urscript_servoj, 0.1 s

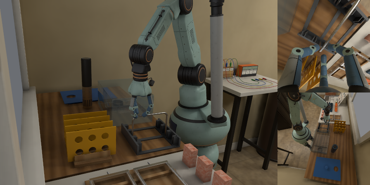R joints -46 9 115 -8 50 -59, 277 287 137, -1 0 -100, -34 94 0, 27, tips 0 -22 146, 19 10 146, -19 11 146. Torso joints 252. Base. Camera 384 1204 553, -10 -94 -33, -99 10 4
servoj([-0.7943, 0.1592, 2.0153, -0.1438, 0.8690, -1.0310])
rq_move(206)
set_thumb([0.000, -0.022, 0.146])
set_index([0.019, 0.010, 0.146])
set_middle([-0.019, 0.011, 0.146])
set_torso([0.252])
set_base([0.000, 0.000, 0.0000])

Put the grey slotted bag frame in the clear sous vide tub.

servoj([-0.8376, 0.0790, 2.0870, -0.1474, 0.8826, -0.9520])
set_thumb([0.000, -0.021, 0.146])
set_index([0.018, 0.010, 0.146])
